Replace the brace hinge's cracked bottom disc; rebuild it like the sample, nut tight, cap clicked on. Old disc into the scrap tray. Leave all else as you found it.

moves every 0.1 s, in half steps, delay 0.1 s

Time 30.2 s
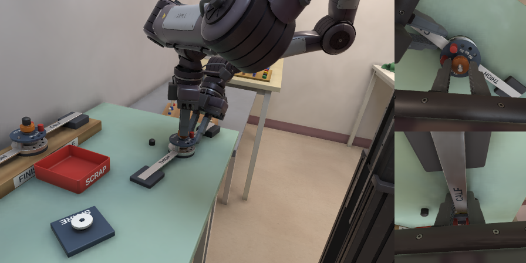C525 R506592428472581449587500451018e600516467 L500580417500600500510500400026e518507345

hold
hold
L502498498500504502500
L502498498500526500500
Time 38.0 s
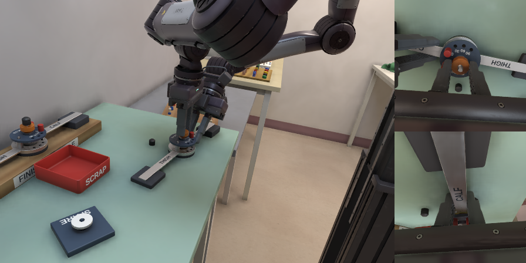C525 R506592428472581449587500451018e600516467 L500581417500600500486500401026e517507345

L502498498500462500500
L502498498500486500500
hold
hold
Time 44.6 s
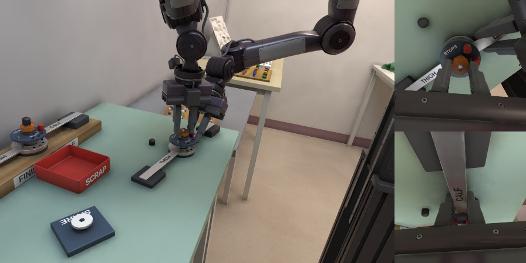C525 R506592428471581449587500451018e600516467 L500581417501600500577500564026e491478352

L500498498500392502500
L500498498500392502500
L500498500500390502500
L500498498500390502500
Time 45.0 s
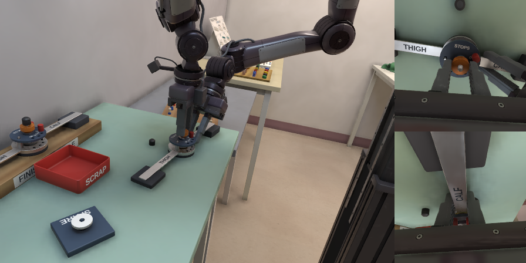C525 R506592428471581449587500451018e600516467 L500581417500600500505500600026e495485348

L500498498500392502500
L500498498498392500500
L502498498498390500500
L502500498500392502500
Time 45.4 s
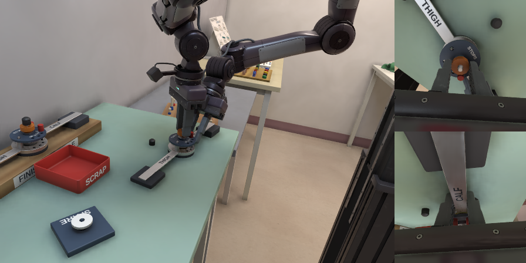C525 R506592428472581449587500451018e600516467 L500581417500600500438500578026e500491346

L502500498500392500500
L502498498500392500500e518520500
L502498498500390500500
L502498498500390500500
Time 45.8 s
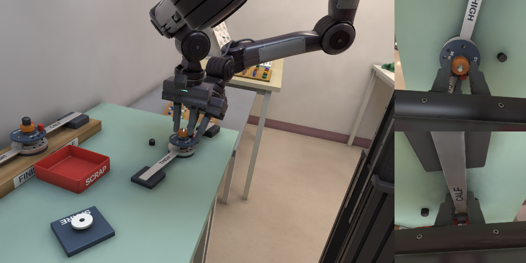C525 R506592428472581449587500451018e600516467 L500581417500600500400500507026e505497344

L502498498500392500500
L502498498500392500500
L502498500500392500500
L504498500500390500500
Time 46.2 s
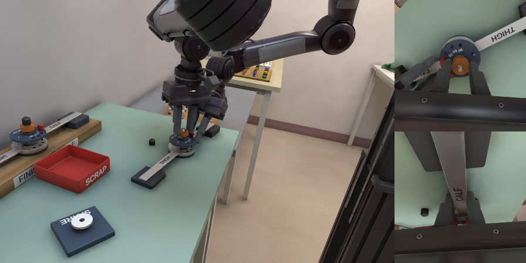C525 R506592428472581449587500451018e600516467 L500581417499600500435499424026e511502344

L504498500500390500500
L502498500500408500500
L502498500500436500500
L502496500500456500500
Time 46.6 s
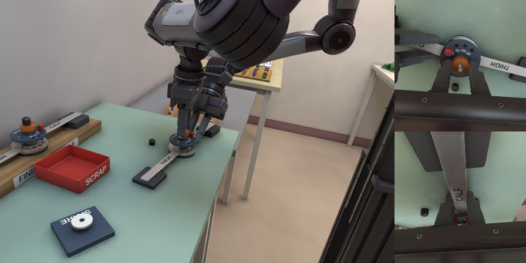C525 R506592428472581449587500451018e600516467 L500581417500600499490499400026e516506345

L502494500500462500500
L502494500500468500500
L502494500500482500500
L502494500500492500500
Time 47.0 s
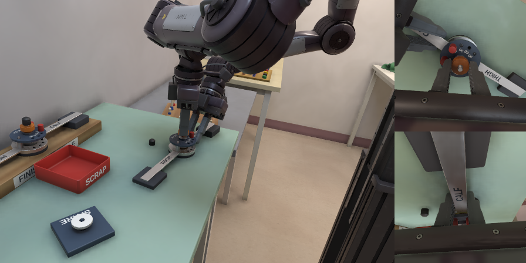C525 R506592428472581449587500452018e600516467 L500580417500600499509499400026e518507345

hold
hold
L502494500500500500510
hold
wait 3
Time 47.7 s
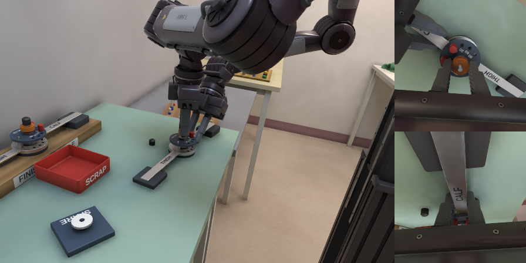C525 R506592428472581449587500451018e600516467 L500580417500600499510499401030e518507346

L502498498500500500500
L502500496500504500500
L502502496500526500500
L500500498500552500500
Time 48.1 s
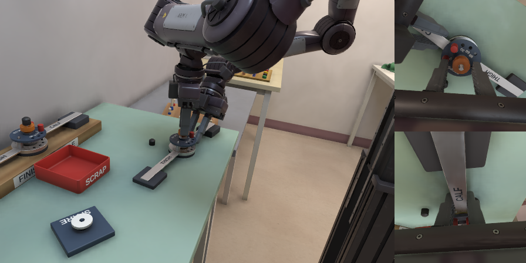C525 R506592428472581449587500451018e600516467 L500580417500600499506499400036e518507345

L500500498500580500500e466476496
L502500498500600500500e440456495
L500500496500606500500e438450497
L500500496500608500500
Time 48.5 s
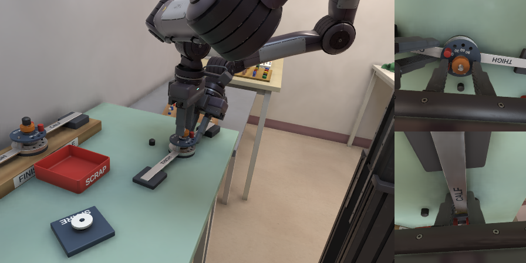C525 R506592428472581449587500451018e600516467 L500580417499600500445499416036e507499344

L502500498500608498500
L502500498500608500500
L500498498500608500500
L500498498500608500500
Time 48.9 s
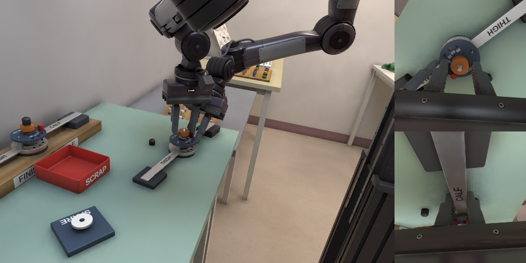C525 R506592428472581449587500451018e600516467 L500580417499600500401499483036e502494345

L500500500500608500500
L502500498500610500500e474468512
L502500500500610500500
L502500500500608500500
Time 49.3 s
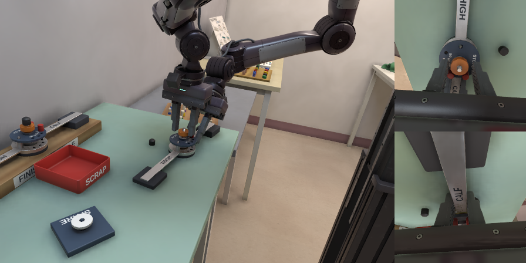C525 R506592428472581449587500451018e600516467 L500581417499600500428500569036e497487347

L502500498500608500500
L502498498500608500500
L502498498500608500500
L500500500500608500500
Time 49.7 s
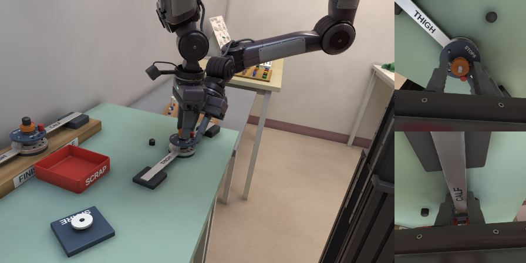C525 R506592428472581449587500451018e600516467 L500581417500600500502500600036e493481350

L500500500500608500500
L502498498500606500500
L502498498500590500500
L502500498500566500500
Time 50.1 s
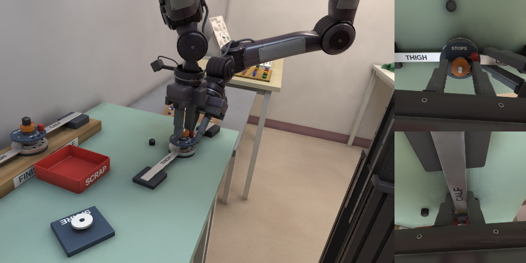C525 R506592428472581449587500451018e600516467 L500581417500600500566500575036e490475353

L502500498500536500500
hold
hold
hold
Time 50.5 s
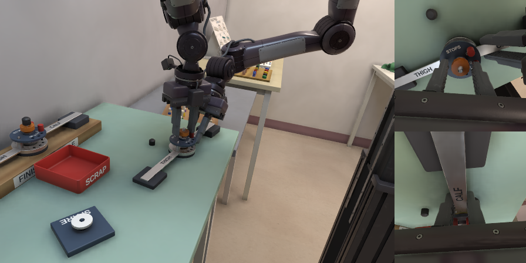C525 R506592428472581449587500451018e600516467 L500581417500600500581500558036e490474354

L500498498500500500464
hold
hold
hold
hold
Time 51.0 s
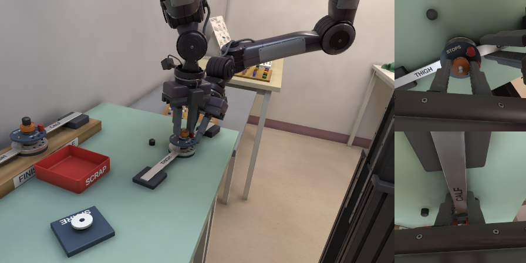C525 R506592428472581449587500451018e600516467 L500581417500600500581500558026e490474354

hold
L502500498500482500500
L502500498500448500500
L502500498500420500500
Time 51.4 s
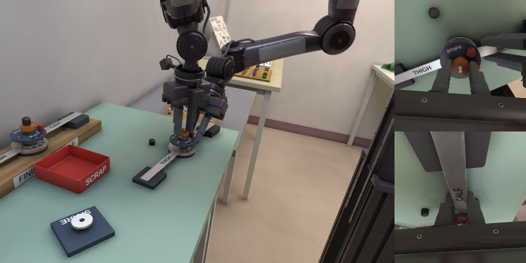C525 R506592428472581449587500451018e600516467 L500581417500600500563500577026e490475353

L502500500500404500500
L502500500500394500500
L502500500500390500500
L502500500500392500500
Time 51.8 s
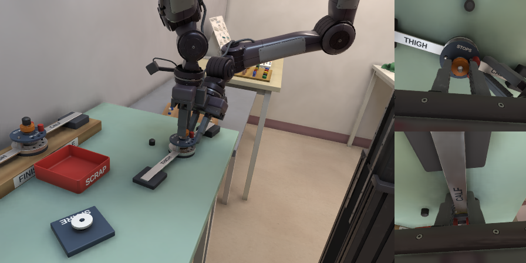C525 R506592428472581449587500451018e600516467 L500581417500600500499500600026e494483349

L502500500500392500500
L502500500500390500500
L500500500500390502500
L500500500500392502500
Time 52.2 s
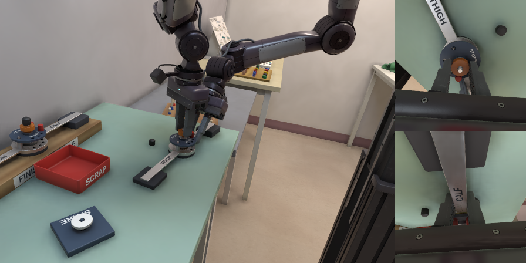C525 R506592428472581449587500451018e600516467 L500581417500600500426500567026e498489346

L500500500500392500500
L500500500500390500500
L500500500500390502500
L500500500500392502500e520520498
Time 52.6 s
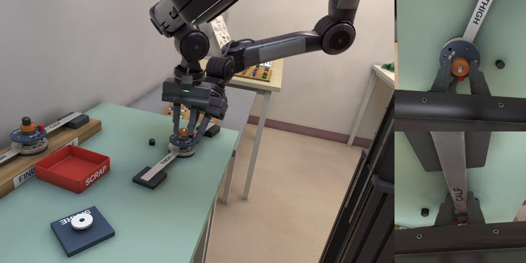C525 R506592428472581449587500451018e600516467 L500581417500600500400500490026e504496345

L500500500500392502500
L500500500500392502500
L500500500502392500500
L500498500502414500500
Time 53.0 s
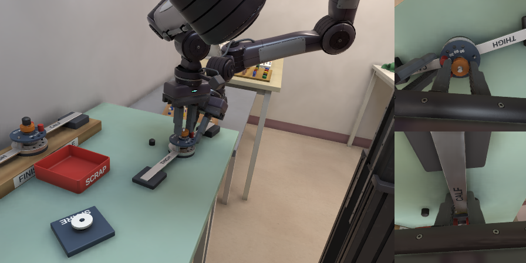C525 R506592428472581449587500451018e600516467 L500581417500600500446500416026e509501344

L500496500500452502500e502502502
L500494500500480502500
hold
hold
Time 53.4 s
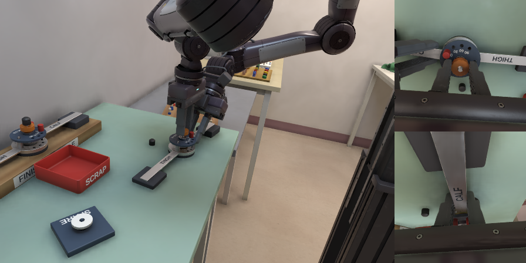C525 R506592428472581449587500451018e600516467 L500580417500600500459500409026e510501344

hold
L500494498e490492502
L500486498e484486502
L500474498500504500500e480480504
L498464498500508500500e474476504
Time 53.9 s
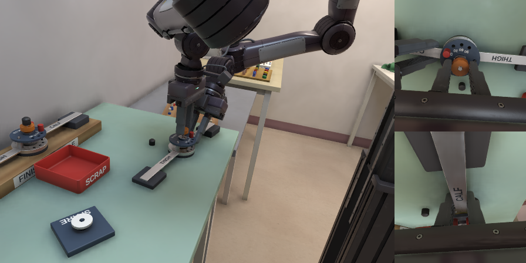C525 R506592428472581450587500451018e600516467 L500578417500600500459500409026e507499344

L484460490500516500500e462462496
L468460478500524500500e454450486
L444472464500532500500e450438474
L424486451500536500500e450428470
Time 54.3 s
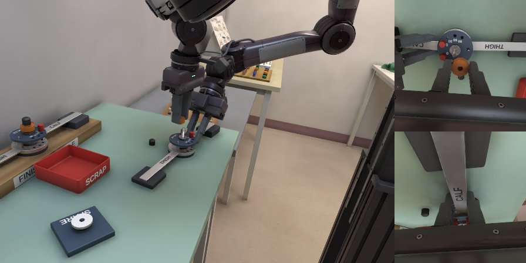C525 R506592428472582450587500451018e600516467 L495570414500600500446500416026e498488341

L420502451500536498500e458432474
L430518455500538498500e476456482
R504498498 L452538470500538500500e492486494
R504494498 L474556484500536502500
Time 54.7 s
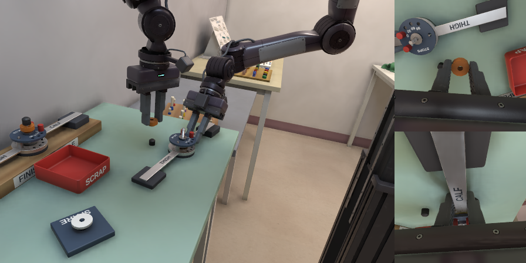C525 R506592428472582450587500451018e600516467 L478572404501600500424500435026e492478336

R502488500 L492568494500536502500
R502480500 L500570498500534502500
R502474500 L502560500500528502500
R502470500 L502546498500518500500
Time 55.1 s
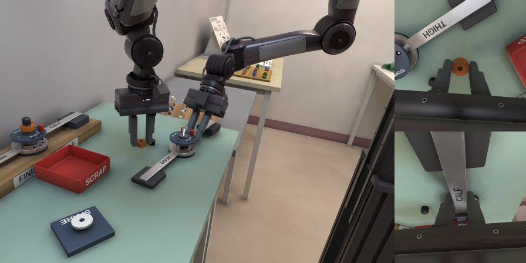C525 R507589428472582450587500451018e601516468 L476587403500600499410500457026e494483341

R502468500 L504528498502510500500
R500466500 L502512500
R500466498
R502468498
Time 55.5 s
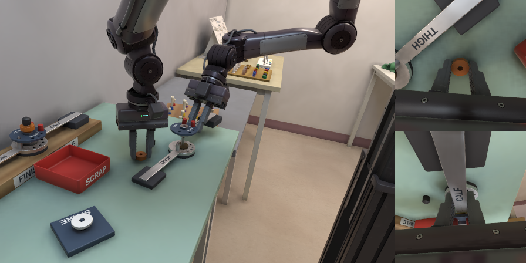C525 R506581428472582450587500451018e602516468 L476593403500600500407500463026e495484342

R502472500 L504500498
R500478500
R500484498
R502490498
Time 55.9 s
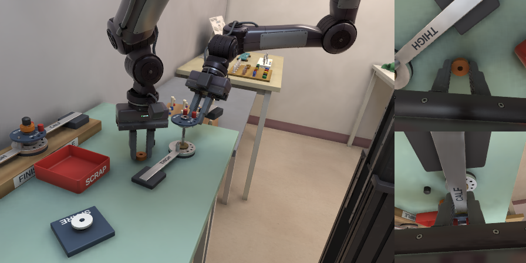C525 R506577428472582450587500451018e602516469 L476593403500600500407500463026e495484342

hold
hold
L502500498500500500519
hold
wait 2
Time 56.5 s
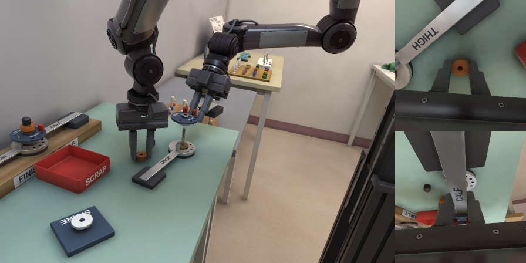C525 R507576428472582450587500451018e602516469 L476593403500600500407500463026e495484342

hold
hold
L502496500
L502488500500504500500
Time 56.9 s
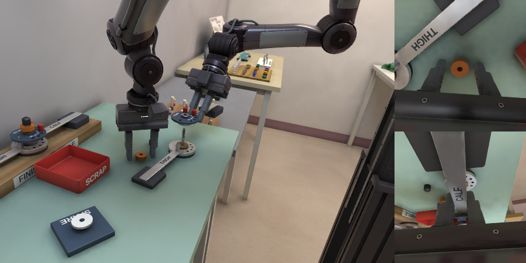C525 R506576428472582450587500451018e602516469 L476593403500600500407500463045e495484342

R506498500500502500500 L500478500500508500500
R510498502500504500500 L502458500500514500500
R514498504500506500500 L504440500500520500500
R522498506500510500500e528496490 L514436506500526500500
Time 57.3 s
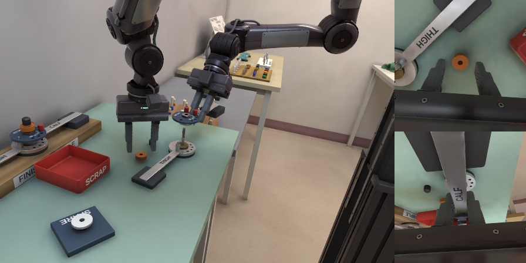C525 R509576428471582451586500448018e604516468 L477583403500600500403500475045e492480339

R528498508500512502500 L528442514500528500500
R532498510500514502500 L554460528500528500500
R536500512500516500500 L574480543500528500500
R540500514500518500500 L582492549498526500500
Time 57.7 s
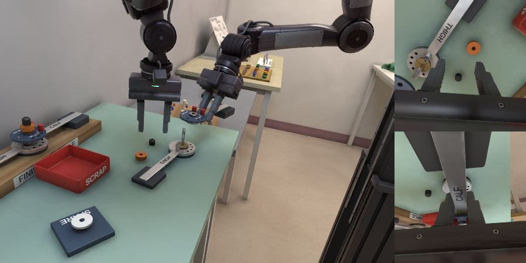C525 R514576430465582454580500440018e615513467 L487576409500600500400500494045e491478341

R542498512500520500500 L580498547498522500500
R540498512500520500500 L560500533500516500500
R540500510500520500500 L536500518500510500500
R540500508500520500500 L516500506
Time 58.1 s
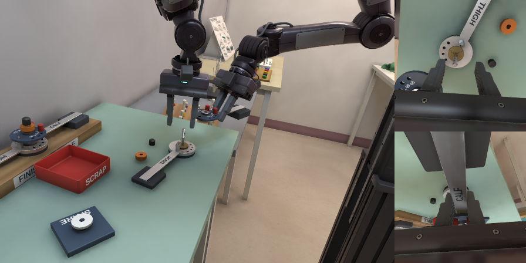C525 R523576434459582459570500429018e628508464 L500575417500600499400500507045e492480348

R538498510502520500500
R536498510502518500500
R536500508500516500500
R532500506500516500500
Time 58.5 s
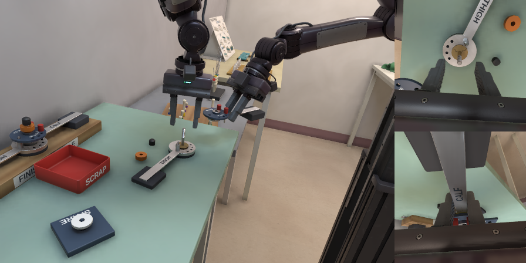C525 R531576436454582466560500420018e639501461 L500576417500600499400500507045e493480349

R528498506500514500500 L502498500
R522498504500510502500
R516500502500508500500e514488484
R508498500
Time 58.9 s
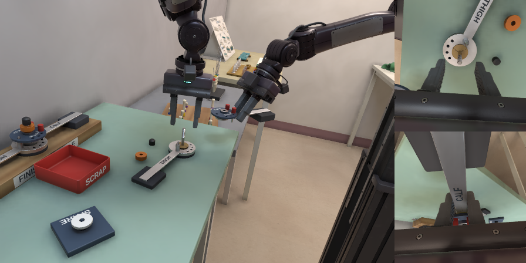C525 R536576438451582470552500415018e644496457 L500576417500600499400500507045e493480349

R504498498500502500500
R504500498
hold
R502498498
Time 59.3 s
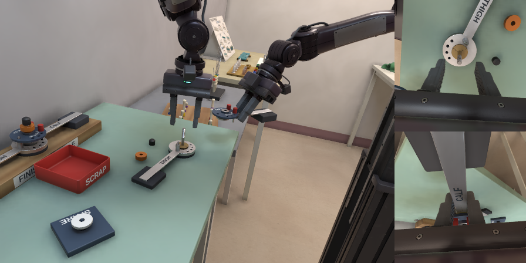C525 R536576438451582470551500414018e645496457 L500576417500600499400500507045e493480349

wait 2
L502504498
L502512496
L502526496
L502536498
